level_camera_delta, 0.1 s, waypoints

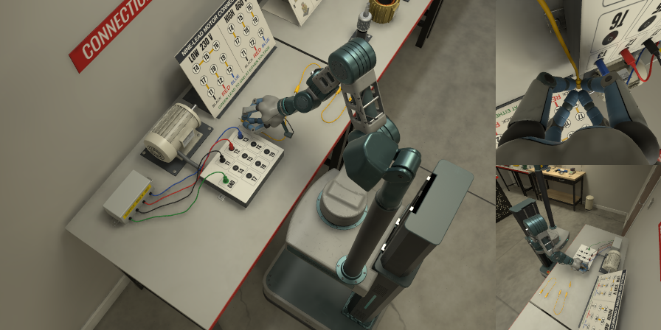R -70 1459 931, -77 62 16, -64 -76 -9, 9, tips 0 -18 156, 18 0 155, 0 10 152, -10 0 152. Base. Camera 1539, -4 89 46, 100 5 0

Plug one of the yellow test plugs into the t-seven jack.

R497505492500501500491t500507496i487500493m500495497r505500497 B500500500
